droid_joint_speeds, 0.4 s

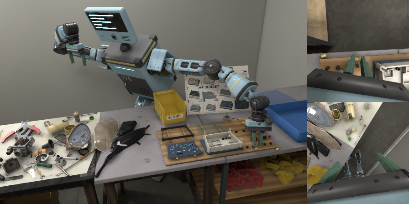R joints 149 40 -71 108 -57 115 -100, 393 -179 376, 0 0 -100, 0 -100 0, 110. L joints 68 100 -84 41 -30 54 -45, 221 893 44, 31 14 -94, 49 -87 3, 17. Torso joints 327. Base. Camera 1243 1065 792, -70 -55 -46, -59 81 -7

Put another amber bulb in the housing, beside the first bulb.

[0.00, 0.00, 0.00, 0.00, 0.00, 0.00, 0.00, 0.00, 0.00, 0.01, -0.01, 0.01, 0.01, -0.01, 0.00, 0.84, 0.000, 0.000, 0.000, 0.000]
